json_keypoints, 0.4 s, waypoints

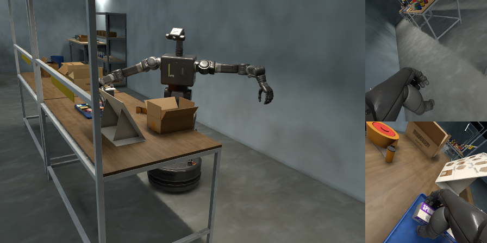R 460 -459 811, 0 0 -100, 61 79 0, 60, tips 15 9 124, 21 84 126, 4 84 125, -12 85 122, -28 87 110. L 407 693 980, -6 -5 -100, -76 -64 7, 40, tips 15 -19 124, 21 -74 126, 4 -75 125, -13 -75 121, -27 -77 109. Base. Camera 2499 445 1491, -93 -15 -32, -17 98 5
{"right": {"points": [460.0, -458.9, 931.1, 435.6, -491.0, 811.2, 484.8, -427.4, 811.1], "thumb": [15.0, 8.8, 124.4], "index": [21.0, 84.2, 125.6], "middle": [4.1, 84.3, 125.3], "ring": [-12.4, 85.3, 121.8], "little": [-27.7, 87.0, 109.5]}, "left": {"points": [414.3, 698.3, 1099.8, 384.6, 673.4, 982.3, 430.3, 711.9, 977.9], "thumb": [14.6, -19.5, 124.2], "index": [21.2, -74.2, 125.6], "middle": [3.6, -74.6, 125.0], "ring": [-12.7, -74.7, 121.4], "little": [-27.4, -77.0, 108.7]}, "base": [0.0, 0.0, 0.000]}

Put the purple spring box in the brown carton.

{"right": {"points": [459.9, -458.6, 931.9, 438.6, -486.9, 812.0, 481.8, -430.9, 811.9], "thumb": [15.0, 13.8, 124.4], "index": [21.0, 80.2, 125.6], "middle": [4.1, 79.3, 125.3], "ring": [-12.4, 80.3, 121.7], "little": [-27.7, 83.0, 109.5]}, "left": {"points": [414.1, 698.5, 1099.6, 384.3, 673.5, 982.1, 430.3, 712.3, 977.7], "thumb": [14.6, -19.0, 124.2], "index": [21.2, -74.1, 125.6], "middle": [3.6, -75.3, 124.8], "ring": [-12.8, -75.3, 121.9], "little": [-27.1, -76.8, 109.2]}, "base": [0.0, -0.1, 0.000]}
